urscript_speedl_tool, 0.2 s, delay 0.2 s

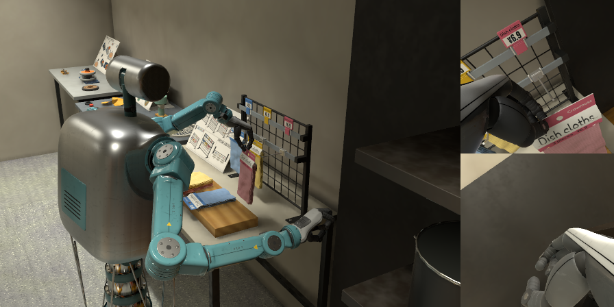R 282 743 1264, 71 57 41, 50 -82 28, 6, tips 18 32 107, 18 62 108, 6 43 74. L 55 709 1824, 12 97 -23, -88 0 -47, 0, tips 16 -43 122, 21 -56 124, 4 -58 124. Base. Camera 1005, 0 37 93, 100 0 0

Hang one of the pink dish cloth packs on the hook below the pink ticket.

speedl(in_tool([0.000, 0.000, 0.000, 0.00, 0.00, 0.00]), a=5) # right
rq_move(240) # right
set_thumb([0.000, 0.000, 0.000]) # right
set_index([0.000, 0.000, 0.000]) # right
set_middle([0.000, 0.000, 0.000]) # right
speedl(in_tool([-0.003, -0.006, 0.002, 0.00, 0.00, 0.00]), a=5) # left
rq_move(255) # left
set_thumb([0.000, 0.000, 0.000]) # left
set_index([0.000, 0.000, 0.000]) # left
set_middle([0.000, 0.000, 0.000]) # left
set_base([0.000, 0.000, 0.00])
